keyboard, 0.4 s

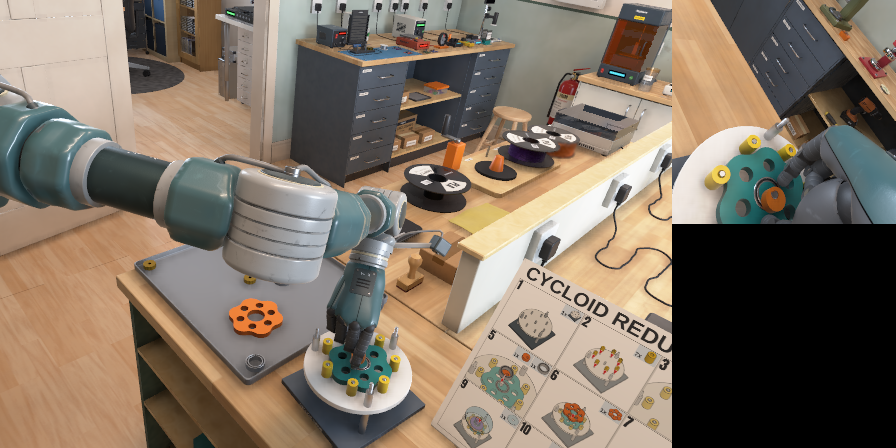R 100 561 568, -1 100 -2, -23 -2 -97, 17, tips 15 25 125, 16 70 126, 7 45 65, -10 42 58, -22 41 52. Base. Camera 659, 6 51 86, 99 -12 0

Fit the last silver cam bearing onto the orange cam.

> z11 thumb 0 -2 0 index -1 1 0 middle -1 0 4 ring 0 0 5 little 0 -1 5
